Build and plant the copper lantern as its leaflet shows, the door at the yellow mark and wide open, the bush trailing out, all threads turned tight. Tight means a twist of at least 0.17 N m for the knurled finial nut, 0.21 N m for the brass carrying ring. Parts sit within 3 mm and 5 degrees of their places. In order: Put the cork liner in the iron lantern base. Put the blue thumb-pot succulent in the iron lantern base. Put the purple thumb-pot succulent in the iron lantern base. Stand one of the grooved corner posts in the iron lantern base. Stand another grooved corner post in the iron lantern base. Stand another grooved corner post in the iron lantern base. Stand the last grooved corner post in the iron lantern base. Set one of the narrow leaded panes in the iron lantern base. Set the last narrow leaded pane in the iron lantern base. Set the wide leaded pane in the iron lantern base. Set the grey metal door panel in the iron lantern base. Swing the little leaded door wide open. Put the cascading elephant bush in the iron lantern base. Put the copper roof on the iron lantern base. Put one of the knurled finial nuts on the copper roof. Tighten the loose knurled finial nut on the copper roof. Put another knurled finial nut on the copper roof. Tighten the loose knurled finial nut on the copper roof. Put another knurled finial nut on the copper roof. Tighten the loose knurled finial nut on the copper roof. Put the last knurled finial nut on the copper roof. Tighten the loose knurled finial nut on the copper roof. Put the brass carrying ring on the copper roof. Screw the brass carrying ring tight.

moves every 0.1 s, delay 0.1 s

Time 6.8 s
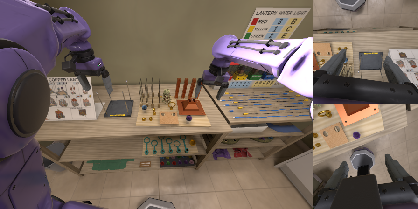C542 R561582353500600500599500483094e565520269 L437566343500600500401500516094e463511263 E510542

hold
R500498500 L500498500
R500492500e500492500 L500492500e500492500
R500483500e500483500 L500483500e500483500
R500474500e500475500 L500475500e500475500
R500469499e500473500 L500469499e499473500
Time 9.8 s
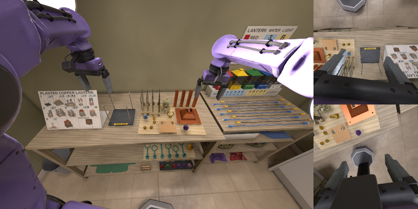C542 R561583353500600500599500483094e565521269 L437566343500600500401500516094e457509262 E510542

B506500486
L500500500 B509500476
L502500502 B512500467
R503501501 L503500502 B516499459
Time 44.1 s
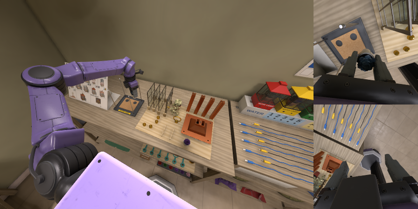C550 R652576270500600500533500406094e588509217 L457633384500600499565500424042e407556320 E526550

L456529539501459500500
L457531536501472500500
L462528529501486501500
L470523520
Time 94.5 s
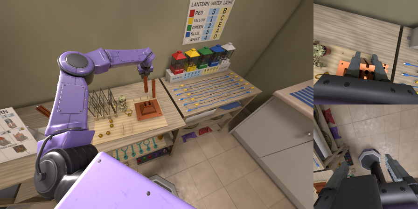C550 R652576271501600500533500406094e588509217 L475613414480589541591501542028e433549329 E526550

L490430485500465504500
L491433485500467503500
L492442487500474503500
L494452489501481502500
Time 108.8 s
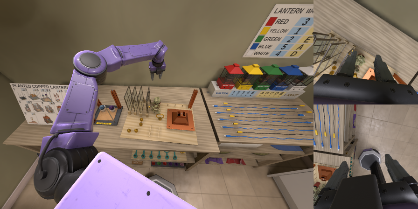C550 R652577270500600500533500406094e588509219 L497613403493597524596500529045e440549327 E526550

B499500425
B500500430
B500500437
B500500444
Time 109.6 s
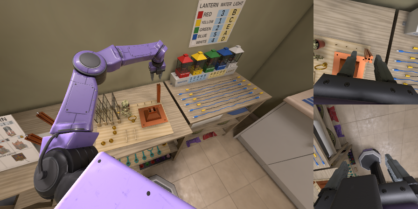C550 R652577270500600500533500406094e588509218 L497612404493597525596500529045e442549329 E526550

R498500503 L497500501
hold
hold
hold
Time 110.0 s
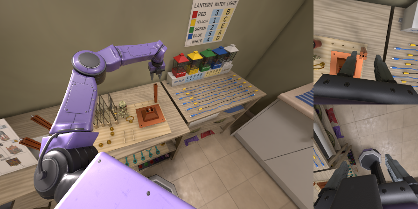C550 R652577271500600500533500406094e588509217 L497612404493597525596500529045e443549330 E526550

hold
hold
hold
hold
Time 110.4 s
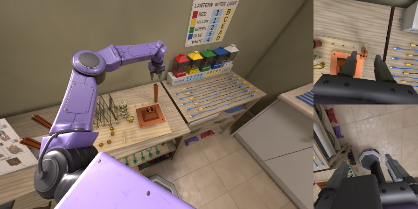C550 R652577271500600500533500406094e588509218 L497612404493597525596500529045e443549330 E526550

hold
L499506500
L500514500
L499528500
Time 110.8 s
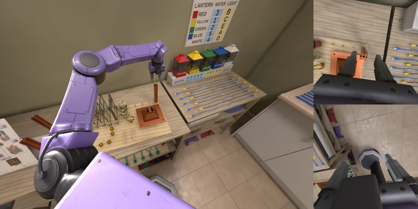C550 R652577271500600500533500406094e588509218 L497613404493597525596500529045e443549330 E526550

L499538500
L498545500
L499545500
L499539500
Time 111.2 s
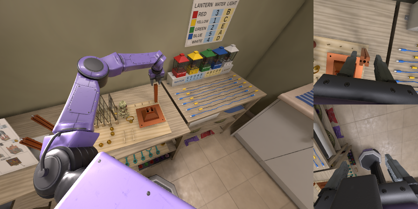C550 R652577271500600500533500406094e588509217 L496627404493597525596500529045e442554331 E526550

L499531500
L500521500
L500514499
L500507500
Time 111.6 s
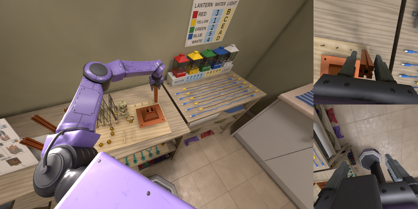C550 R652577271500600500533500406094e588509217 L496637404493597525596500529045e443560333 E526550

hold
hold
hold
L500499499500500500460
L500499499500500500460
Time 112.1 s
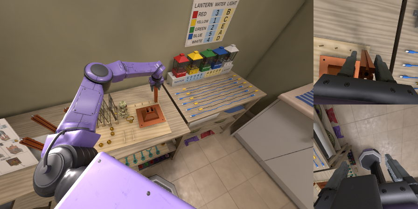C550 R652577271500600500533500406094e588509218 L496639404493597525596500529045e443561333 E526550

L500500500500500500460
L500500500500500500490
L500499500500500500490
L500493500500500500490
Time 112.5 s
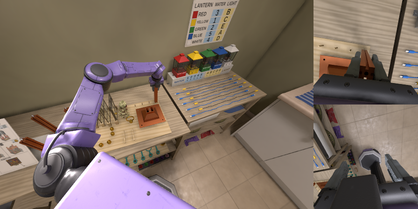C550 R652577271500600500533500406094e588509218 L496639404493597525596500529028e443561333 E526550

L500485500
L500474500
L500468499
L499470498500499500500
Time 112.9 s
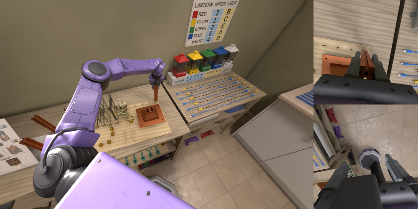C550 R652577271500600500533500406094e588509217 L496633404493597525596500529028e443559332 E526550

L496477496500498500500
L489478490500495500500
L481473482500491500500
L471463473499484500500
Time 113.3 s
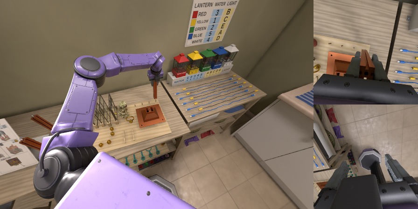C550 R652577271500600500533500406094e588509217 L493624401492597525595500533028e440554331 E526550

L464455465498477500500
L459451460497470500500
L458449458497466500500
L458449459496464500500
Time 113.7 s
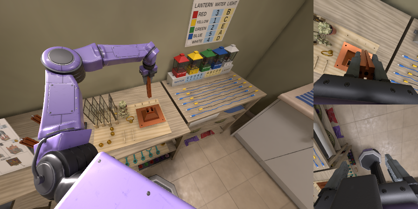C550 R652577271500600500533500406094e588509218 L481608389486597520581500558028e428544325 E526550

L459449460496463500500
L460451461496466501500
L461453463497470501500
L466459468498477501500
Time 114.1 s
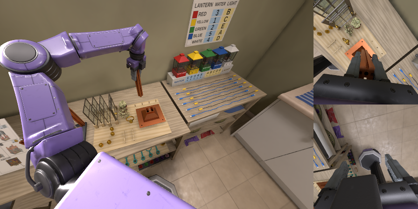C550 R652577271500600500533500406094e588509217 L467591375480598509550502587028e416537316 E526550

L472466474498484501500
L480476481498490501500
L487484488
hold
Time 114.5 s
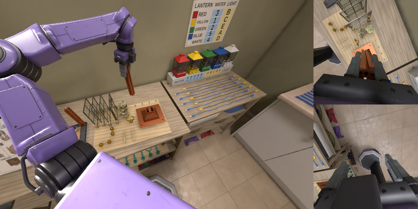C550 R652576271500600500533500406094e588509218 L457579367479598503533504594028e408533309 E526550

L498497498500499501500
hold
L500499500
hold
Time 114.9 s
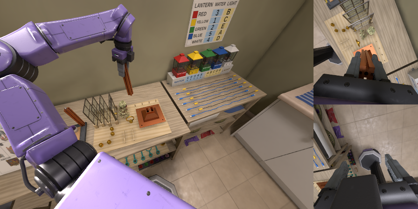C550 R652577271500600500533500406094e588509217 L456578366478597503531505595028e408533307 E526550

hold
B500500507
B500500518
B500500532
R498499502 L497500500 B500500544
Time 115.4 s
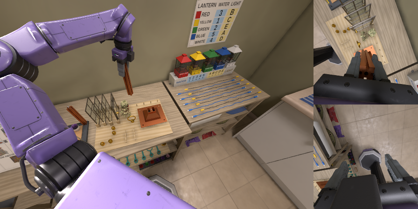C550 R652577271500600500533500406094e587509217 L456578366477597503531505595028e408533308 E526550

B500500555
B500500564
B500500571
R500500500 L499499499 B500500576
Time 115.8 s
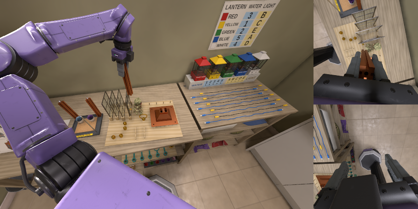C550 R652577271500600500533500406094e588509215 L456578366478597503531505595028e410533309 E526550

R500500500 B500500579
B500500579
B500500577
B500500572
